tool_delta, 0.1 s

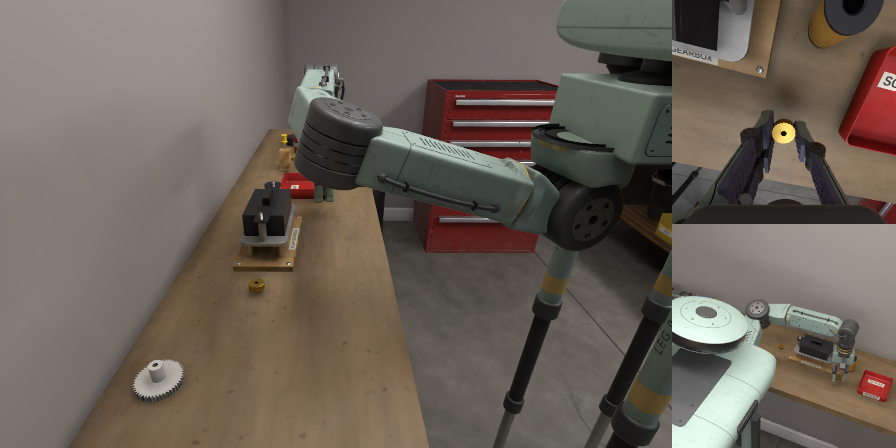R -30 349 841, 0 100 -1, -24 1 97, 24. Base. Camera 406, 0 46 89, 100 -1 0

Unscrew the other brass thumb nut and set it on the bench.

R495502520499499521494 B500500500
